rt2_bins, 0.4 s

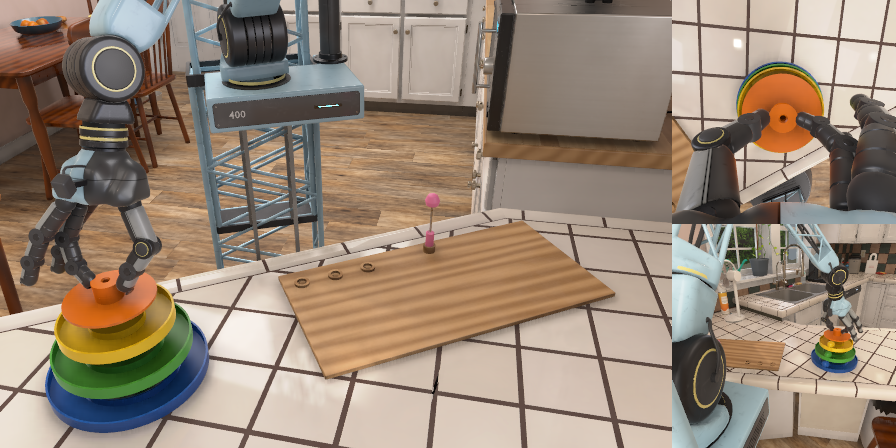R 697 -276 996, 29 -16 -94, -41 -91 3, 32, tips 0 -30 175, 30 95 176, 0 25 177, -30 94 176. Camera 1390 -89 1455, -84 17 -51, 21 98 -2

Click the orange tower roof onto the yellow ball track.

0 129 128 127 128 127 128 225 128 128 128 128 128 128 128 128 128 128 128 128
